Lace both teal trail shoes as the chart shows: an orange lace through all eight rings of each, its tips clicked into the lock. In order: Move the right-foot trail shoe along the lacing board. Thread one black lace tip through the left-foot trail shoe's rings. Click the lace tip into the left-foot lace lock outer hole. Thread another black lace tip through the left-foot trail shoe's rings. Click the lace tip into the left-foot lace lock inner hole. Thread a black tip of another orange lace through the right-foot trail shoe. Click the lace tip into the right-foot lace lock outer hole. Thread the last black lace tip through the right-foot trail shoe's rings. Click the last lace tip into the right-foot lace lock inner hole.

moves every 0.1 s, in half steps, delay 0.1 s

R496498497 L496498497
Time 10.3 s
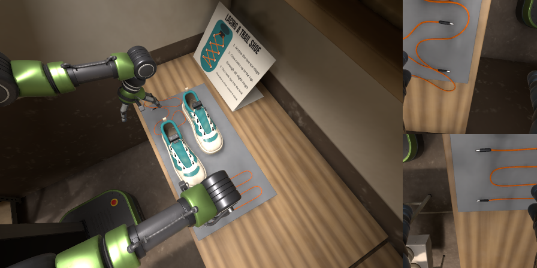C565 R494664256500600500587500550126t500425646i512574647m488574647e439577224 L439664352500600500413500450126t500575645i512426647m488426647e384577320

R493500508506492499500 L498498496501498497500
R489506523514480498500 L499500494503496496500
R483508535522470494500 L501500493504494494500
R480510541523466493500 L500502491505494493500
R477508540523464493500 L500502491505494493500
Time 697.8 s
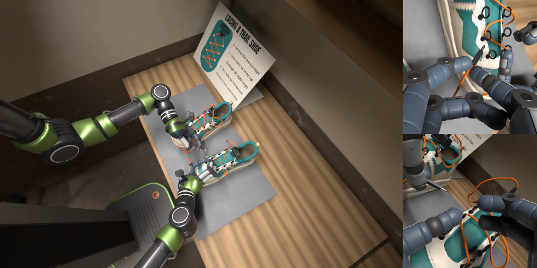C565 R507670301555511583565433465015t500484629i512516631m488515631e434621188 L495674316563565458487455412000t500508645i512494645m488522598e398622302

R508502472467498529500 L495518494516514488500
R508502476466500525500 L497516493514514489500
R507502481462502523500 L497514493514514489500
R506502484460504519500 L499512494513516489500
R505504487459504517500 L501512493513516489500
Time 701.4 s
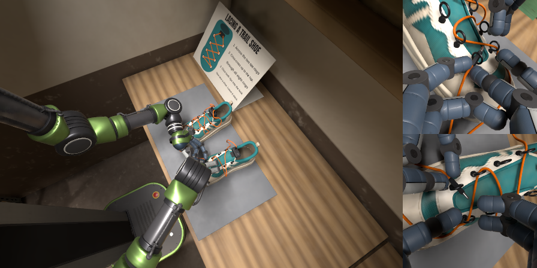C565 R507675296549580535583445507015t500484629i512516631m488515631e448622205 L501680306570543444454468417000t500508645i512494645m488522598e407622308

hold
L498500496
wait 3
R495504503501510502500 Lt500500499
R491508509502518504500
R488512512503522505500 Lt500499499
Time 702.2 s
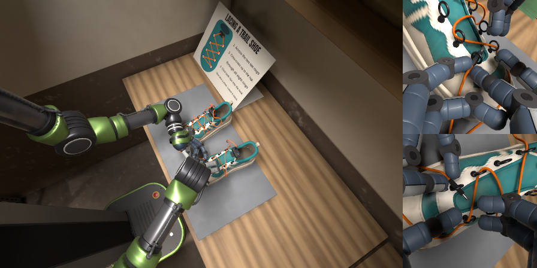C565 R507676296550580533584446503015t500484629i512516631m488515631e448622205 L501680306570543444454468417000t500508645i512494645m488522598e407622308

R489514514504518505500
R494512510504512503500 Lt500498499
R501510506 Lt500497499
R504508503 Lt500496500
R505506502 Lt500498500
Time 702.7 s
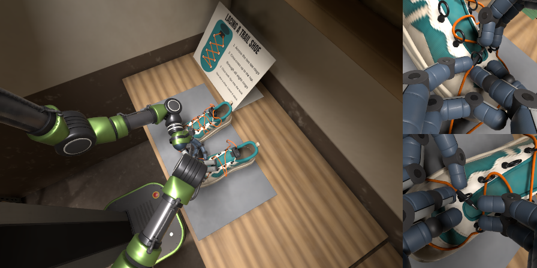C565 R506679299551580530585448495015t500484629i512516631m488515631e449622206 L501680306570543444454468417000t500507645i512494645m488522598e407622308

R507500501
R509496500 Lt500499500
hold
Lt500499500
Lt500501500
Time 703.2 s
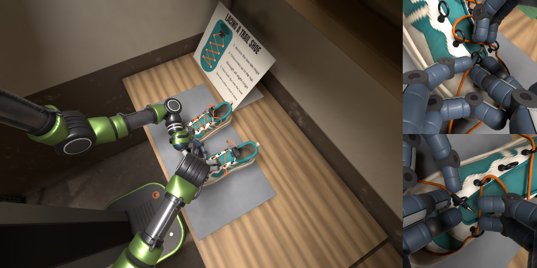C565 R507679299551580530585448495015t500484629i512516631m488515631e449622207 L501680306570543444454468418000t500507645i512494645m488522598e407622308

hold
Lt500501499
R499498498
Rt500505500i500495500m500494500
hold
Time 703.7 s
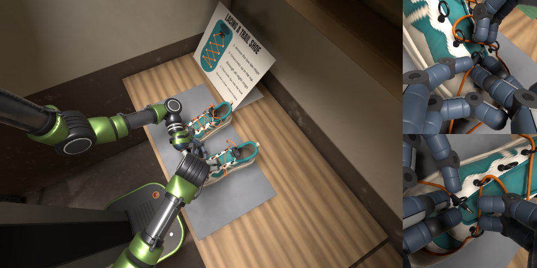C565 R507678299551580530585448495014t500484629i512516631m488515631e449622207 L501680306570543444454468417000t500508644i512495645m488522598e407622308

Rt500505500i500495500 Lt500499500
Rt500505500i500495500m500494499
Rt500505500i500495500m500494499
Rt500505500i500495500m500495500
Rt500505500i500495500m500495500
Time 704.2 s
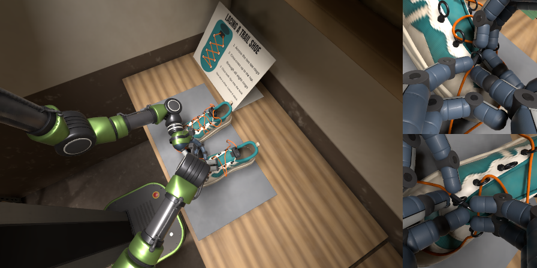C565 R507678299551580530585448495000t500492629i512508631m488506630e449622207 L501680306570543444454468417000t500508645i512495645m488522598e407622308

Rt500505500i500495500m500495500 Lt500499500
Rt500505500i500500499
Rt500504497i500496497m500497498
Rt500507495i500493496m500495497
Rt500509493i500490495m500493495 Lt500498500
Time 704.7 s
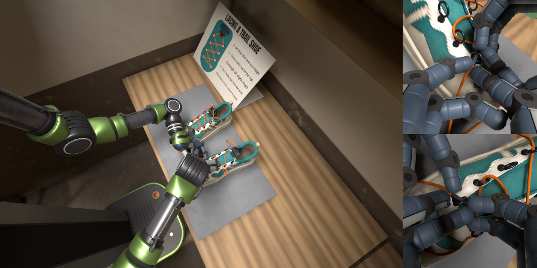C565 R507678299551580530585448495000t500495631i512507631m488503631e449622207 L501680306570543444454468417000t500508645i512495645m488522598e407622308

Lt500503501i500497500
Lt500506502
Li500497500
Lt500503500i500496500
Lt500499500i500496501
